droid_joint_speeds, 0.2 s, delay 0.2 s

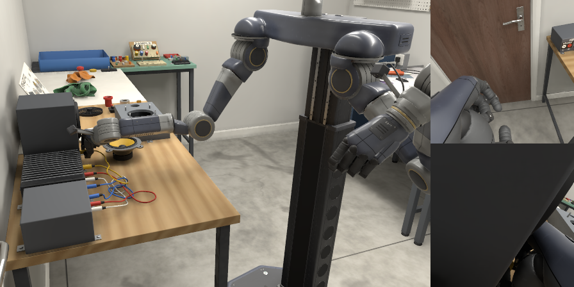R joints 8 43 8 47 -64 -77 100, 587 -493 31, 20 -39 -90, -23 -91 34, 1, tips 13 36 105, 18 59 109, 6 45 63, -10 43 56, -22 42 51. L joints 90 58 -38 104 88 -105 8, 356 401 271, 0 -43 -90, -100 0 0, 12, tips 17 -28 106, 17 -66 108, 6 -43 74, -10 -40 66, -21 -40 60. Torso joints 627. Base. Camera 994 820 613, -56 -74 -38, -80 60 3

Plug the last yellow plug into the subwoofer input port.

[-0.03, -0.12, 0.01, 0.18, 0.02, -0.03, -0.05, 0.97, -0.015, -0.049, 0.024, -0.010, 0.054, 0.026, 0.000, 0.000, 0.000, 0.000, 0.000, 0.000, 0.000, 0.000, 0.000, 0.01, 0.00, 0.01, 0.00, 0.01, -0.01, -0.01, 0.87, 0.000, 0.000, 0.000, 0.000, 0.000, 0.000, 0.000, 0.000, 0.000, 0.000, 0.000, 0.000, 0.000, 0.000, 0.000, 0.000, 0.002, -0.001, 0.00]
